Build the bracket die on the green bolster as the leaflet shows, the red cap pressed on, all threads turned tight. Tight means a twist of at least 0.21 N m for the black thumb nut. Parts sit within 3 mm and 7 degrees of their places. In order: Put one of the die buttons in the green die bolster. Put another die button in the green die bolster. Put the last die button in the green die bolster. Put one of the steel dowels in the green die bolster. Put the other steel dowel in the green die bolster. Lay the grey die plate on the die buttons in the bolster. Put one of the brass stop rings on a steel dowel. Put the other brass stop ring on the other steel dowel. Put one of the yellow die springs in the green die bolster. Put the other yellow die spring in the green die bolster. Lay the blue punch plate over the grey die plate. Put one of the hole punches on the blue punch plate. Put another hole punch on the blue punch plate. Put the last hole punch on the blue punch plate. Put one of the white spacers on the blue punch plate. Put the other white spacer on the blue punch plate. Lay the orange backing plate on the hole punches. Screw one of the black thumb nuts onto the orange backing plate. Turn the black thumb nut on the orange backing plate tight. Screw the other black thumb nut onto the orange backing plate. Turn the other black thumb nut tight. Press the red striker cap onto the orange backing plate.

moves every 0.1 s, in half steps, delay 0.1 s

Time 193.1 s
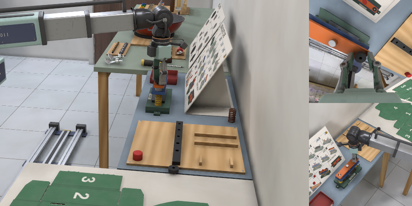C523 R511638632500600500554500416039e487583627

R500500500500344500500
R500500500500344500500
R500500500500342500500
R500500500500342500500
R500500500500342500500
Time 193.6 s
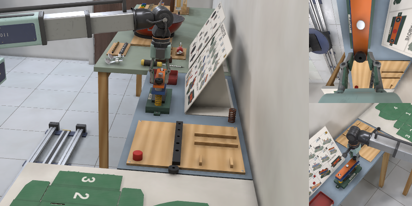C523 R511638632500600500600500506039e487583627

R500500500500344500500
R500500500500346500483
R500500500500382500500
R500500500500428500500
R500500500500468500500
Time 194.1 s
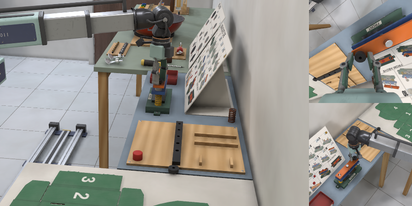C523 R511638632500600500547500588037e487583627

hold
hold
R499500502500502500491
R499500502500538500500
R499500502500584500500
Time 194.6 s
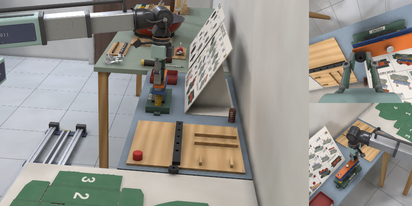C523 R511638632500600500534500594029e487583627

R500502500500624500500
R500502500500646500500
R500502500500654500500
R499502502500656500500
R499502502500656500500
